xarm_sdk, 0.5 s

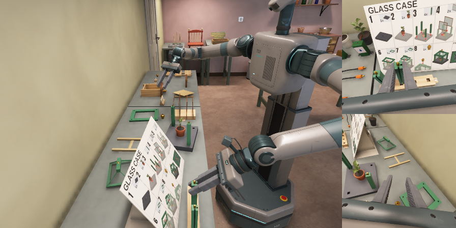R 641 -288 256, 63 44 -64, 58 -82 0, 40. L 742 457 174, 71 -29 -64, -38 -93 0, 19. Base. Camera 936 887 724, -25 -84 -49, -95 30 -4
right.set_servo_cartesian([640.6, -287.8, 256.4, -180.0, -50.0, 35.2])
right.set_gripper_position(265)
left.set_servo_cartesian([741.9, 456.8, 174.0, -179.8, -49.9, -22.2])
left.set_gripper_position(126)
base.move(0.0, 0.0, 0.0)

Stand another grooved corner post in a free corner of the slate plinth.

right.set_servo_cartesian([640.4, -287.9, 256.4, -179.9, -50.0, 35.2])
left.set_servo_cartesian([698.6, 343.3, 225.3, -179.6, -49.9, -29.9])
left.set_gripper_position(0)
base.move(0.1, 0.1, 0.0)
